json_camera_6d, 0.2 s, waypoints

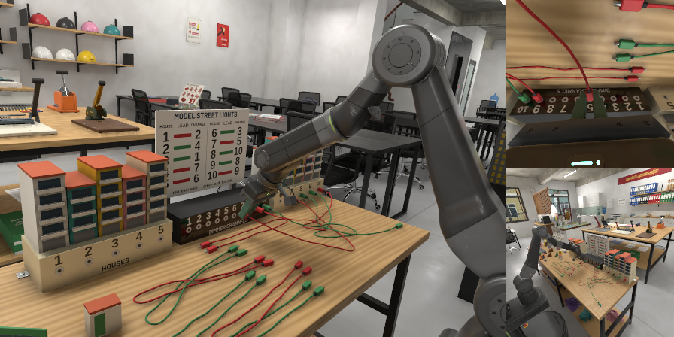R -21 127 994, -46 72 52, -62 16 -77, 12. Base. Camera 466, 8 -96 -26
{"arm": {"position": [-0.021, 0.127, 0.994], "rotation": [0.641, 0.671, -0.372, -0.616, 0.161, -0.771], "gripper": 0.012}, "base": [0.000, 0.000, 0.000]}

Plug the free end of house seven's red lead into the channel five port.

{"arm": {"position": [-0.046, 0.146, 1.015], "rotation": [0.583, 0.689, -0.431, -0.692, 0.143, -0.708], "gripper": 0.000}, "base": [0.000, 0.000, 0.000]}
